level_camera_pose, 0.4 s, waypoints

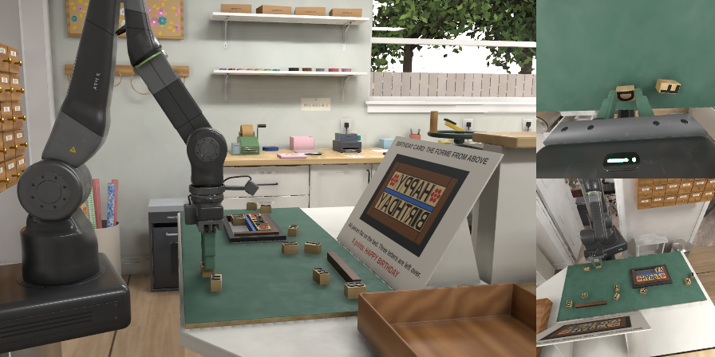R -117 316 954, 0 100 0, 23 0 -97, 33. Camera 355, 0 16 99, 100 0 0
R471579489500600500523500403033

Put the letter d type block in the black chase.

R471571489501600500524500403025
